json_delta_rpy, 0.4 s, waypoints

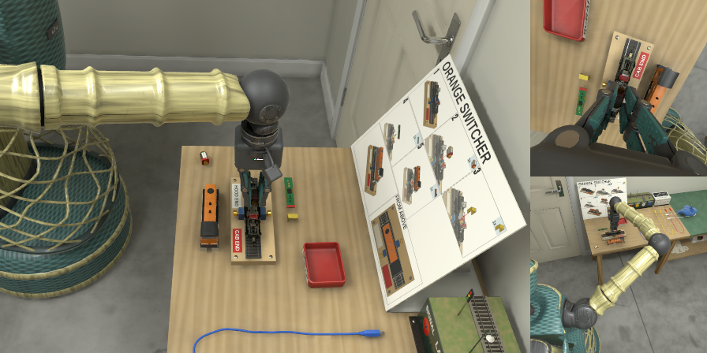R 783 -403 916, 0 1 -100, -97 -22 0, 15. Camera 871 -1079 1715, -7 67 -74, 98 18 7

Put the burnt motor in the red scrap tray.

{"arm": {"position": {"x": 136.2, "y": -66.1, "z": -6.2}, "rotation": {"roll": -0.4, "pitch": 0.2, "yaw": 0.0}, "grip": 0.00}}
